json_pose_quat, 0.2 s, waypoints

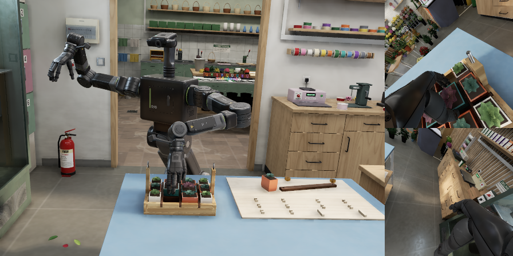R 326 -438 409, 0 0 -100, 100 0 0, 96, tips 15 -12 123, 21 106 124, 4 106 125, -13 107 122, -28 104 102. L 520 345 74, -10 -7 -99, -86 -50 12, 56, tips 15 -11 124, 24 -82 126, 7 -82 125, -10 -42 56, -22 -42 51. Base. Camera 1631 989 657, -86 -44 -26, -46 88 5
{"right": {"position": [0.326, -0.438, 0.409], "rotation": [0.001, 0.708, 0.706, 0.001], "gripper": 0.096, "thumb": [0.015, -0.012, 0.123], "index": [0.021, 0.106, 0.124], "middle": [0.004, 0.106, 0.125], "ring": [-0.013, 0.107, 0.122], "little": [-0.028, 0.104, 0.102]}, "left": {"position": [0.520, 0.345, 0.074], "rotation": [0.053, 0.867, -0.495, -0.027], "gripper": 0.056, "thumb": [0.015, -0.011, 0.124], "index": [0.024, -0.082, 0.126], "middle": [0.007, -0.082, 0.125], "ring": [-0.010, -0.042, 0.056], "little": [-0.022, -0.042, 0.051]}, "base": [0.000, 0.000, 0.000]}

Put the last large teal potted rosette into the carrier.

{"right": {"rotation": [-0.001, 0.707, 0.707, 0.000]}, "left": {"position": [0.520, 0.345, 0.065], "rotation": [0.050, 0.867, -0.495, -0.026], "gripper": 0.041, "thumb": [0.016, -0.021, 0.123], "index": [0.023, -0.077, 0.125], "middle": [0.007, -0.075, 0.124], "ring": [-0.010, -0.041, 0.056], "little": [-0.021, -0.041, 0.051]}}
